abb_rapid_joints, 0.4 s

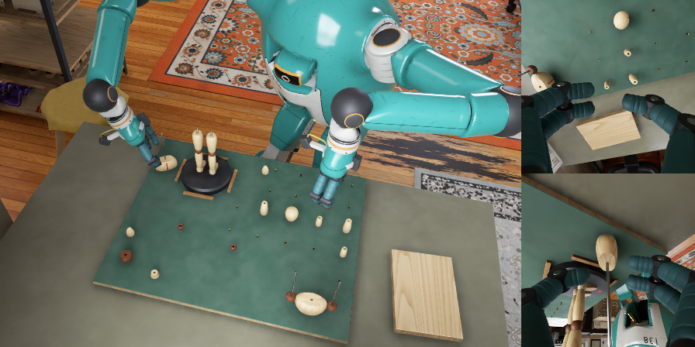R joints 123 45 -111 67 139 -78 151, 536 -105 69, -38 19 -91, -46 -89 1, 37, tips 0 -27 130, 12 27 131, -12 27 131. L joints 97 100 -58 119 -74 93 -124, 420 341 195, 1 1 -100, -98 -18 -1, 28, tips 0 23 129, 12 -22 131, -12 -22 131. Torso joints 390. Base. Camera 1025 646 990, -51 -42 -75, -68 73 5
T_ROB_R: MoveAbsJ [122.9,44.9,-111.1,67.4,139.1,-78.1,150.7], vmax, fine, tool0;
T_ROB_R: g_MoveTo 36.9;
T_ROB_R: Set_thumb [0.0,-27.3,129.7];
T_ROB_R: Set_index [11.5,26.8,130.5];
T_ROB_R: Set_middle [-11.5,26.7,130.5];
T_ROB_L: MoveAbsJ [97.5,100.0,-57.6,119.2,-73.7,93.5,-123.9], vmax, fine, tool0;
T_ROB_L: g_MoveTo 27.7;
T_ROB_L: Set_thumb [0.0,23.2,128.9];
T_ROB_L: Set_index [11.5,-21.7,130.7];
T_ROB_L: Set_middle [-11.5,-21.5,130.6];
Set_torso [390.0];
Set_base [0.0,0.0,0.0];

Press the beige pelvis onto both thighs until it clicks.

T_ROB_R: MoveAbsJ [121.7,44.7,-111.0,68.8,138.3,-75.9,151.1], vmax, fine, tool0;
T_ROB_R: Set_thumb [0.0,-27.0,129.7];
T_ROB_R: Set_index [11.5,26.4,130.4];
T_ROB_R: Set_middle [-11.5,25.9,130.2];
T_ROB_L: g_MoveTo 27.4;
T_ROB_L: Set_thumb [0.0,23.3,129.0];
T_ROB_L: Set_index [11.5,-21.3,130.6];
T_ROB_L: Set_middle [-11.5,-21.7,130.5];
